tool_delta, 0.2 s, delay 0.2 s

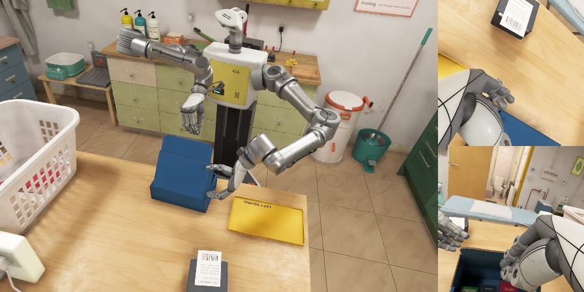R -45 658 909, 16 91 -39, -58 -23 -78, 0, tips 18 45 133, 25 57 135, 7 55 135, -11 56 132. L 14 743 721, -87 39 30, -14 -78 61, 77, tips 11 -4 134, 25 -97 135, 7 -98 135, -11 -98 131. Base. Camera 927, 4 63 78, 100 -7 0

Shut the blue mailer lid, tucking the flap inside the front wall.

R553512502501475462500t500504499i500498499m500499499r500500500 L507452571493494499501t500501500i500500500m500500500r500500500 B500500500
